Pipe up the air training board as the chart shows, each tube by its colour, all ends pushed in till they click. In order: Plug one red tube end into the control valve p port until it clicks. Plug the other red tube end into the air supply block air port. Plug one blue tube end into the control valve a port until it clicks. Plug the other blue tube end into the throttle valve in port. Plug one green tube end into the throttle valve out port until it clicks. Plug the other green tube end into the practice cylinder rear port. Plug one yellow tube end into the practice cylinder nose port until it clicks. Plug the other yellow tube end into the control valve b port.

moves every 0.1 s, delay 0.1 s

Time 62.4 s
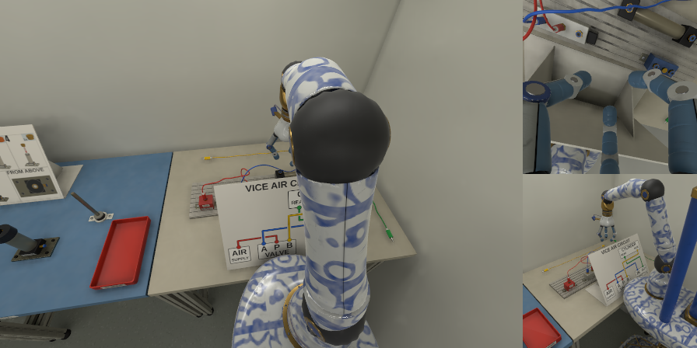C550 R522621370500600500600500499047t500468647i528516646m473516647e523537292 E492550

B500456500
B499463500
B499471500
B500480500
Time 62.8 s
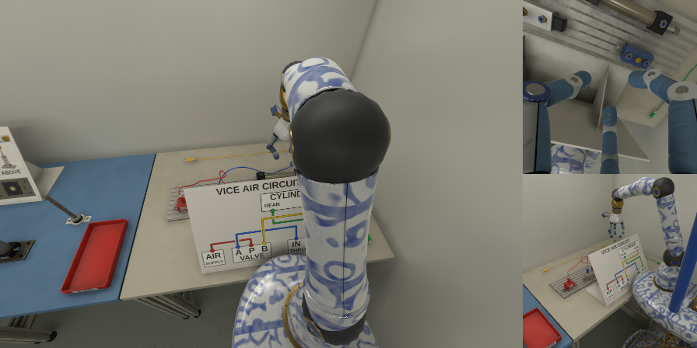C550 R521621370500600500600500499047t500468647i528516646m473516647e520537291 E492550

B500489500
hold
hold
hold
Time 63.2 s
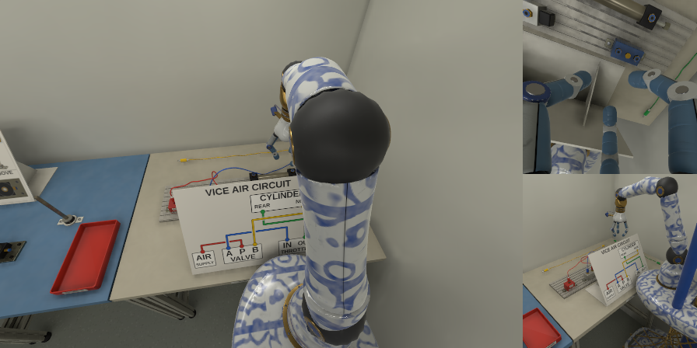C550 R522621370500600500600500499047t500468647i528516646m473516647e520537292 E492550

hold
hold
hold
R500489502501493499500t500503500i498499500m503499500
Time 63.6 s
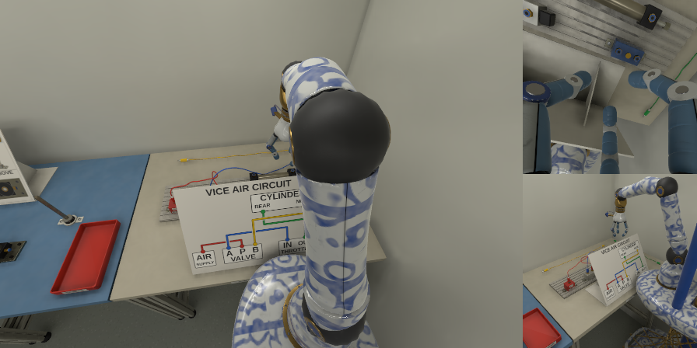C550 R522621370500600500600500499047t500468647i528516646m473516647e520537291 E492550

R501478504501484497500t500506500i496498500m504497500
R502472511502475495500m504497500
R503471519502468493500t500505500i496498500m504497500
R504477525501466492500i496498500m504498500
